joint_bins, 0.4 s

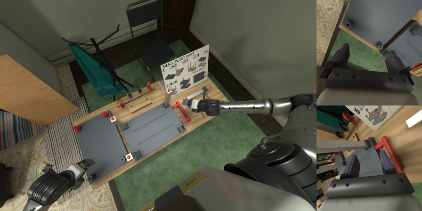R joints 0 74 -49 125 -2 -31 -63, 364 -333 198, 67 25 -70, -28 -78 -55, 55. L joints -10 67 -16 139 53 -87 -102, 287 340 265, 8 -2 -100, 47 -88 6, 94. Torso joints 508. Base. Head -29 69. Camera 209 -27 871, 32 -17 -93, -48 -88 0

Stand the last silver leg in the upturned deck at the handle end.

151 133 121 106 193 108 121 148 128 128 128 128 128 128 128 255 128 128 128 128 128 128
